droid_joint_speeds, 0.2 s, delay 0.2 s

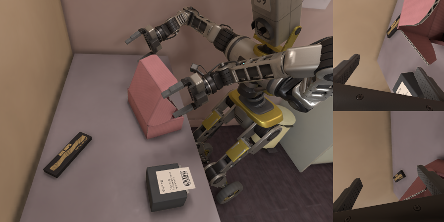R joints 111 89 -100 133 -130 54 146, 475 -322 230, 88 4 -48, -48 -1 -88, 108. L joints 141 17 -130 127 49 -59 32, 486 50 231, 88 -10 -47, -47 3 -88, 108. Torso joints 312. Base. Camera 775 459 676, -40 -60 -69, -88 46 12

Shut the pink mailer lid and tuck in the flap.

[0.01, 0.00, 0.01, -0.01, 0.02, 0.00, -0.01, 0.02, -0.52, 0.34, 0.52, 0.00, -0.07, -0.47, -0.46, 0.02, -0.003, 0.000, 0.000, 0.00]
